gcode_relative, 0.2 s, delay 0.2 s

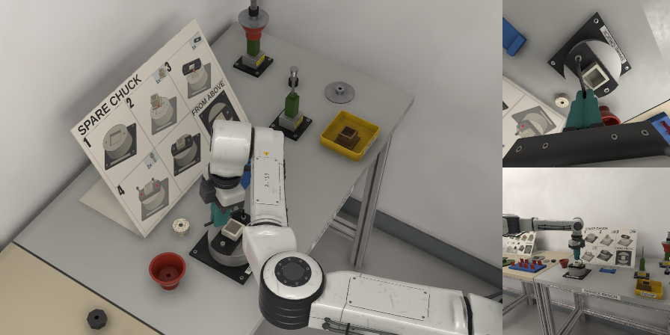R 849 -348 100, 11 9 -99, -53 85 1, 4. Base. Camera 726 520 1320, 4 -64 -77, -100 -7 0

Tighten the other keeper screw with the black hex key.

G91 G1 X1.5 Y-12.2 Z0.0 A0.1 B0.0 C-12.3 S0.0
